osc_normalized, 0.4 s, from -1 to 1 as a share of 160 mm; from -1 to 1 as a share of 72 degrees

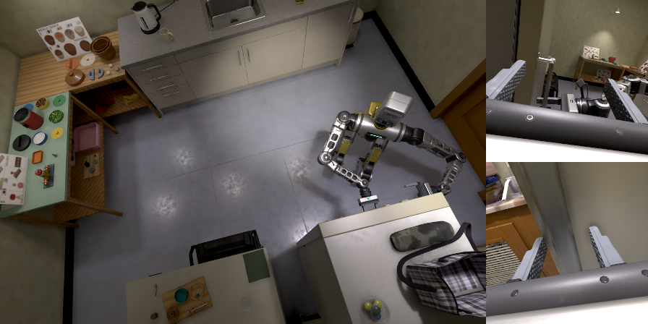R 587 124 83, 83 54 -14, 54 -84 0, 61. L 450 251 249, 52 -83 20, -85 -53 0, 110. Base. Camera 1038 -346 1795, -29 -24 -93, -36 92 -13

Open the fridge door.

[0.002, -0.001, 0.000, -0.004, 0.001, -0.001, 1.00, 0.000, 0.000, 0.000, 0.000, 0.000, 0.000, -1.00, 0.000, 0.000, 0.000]
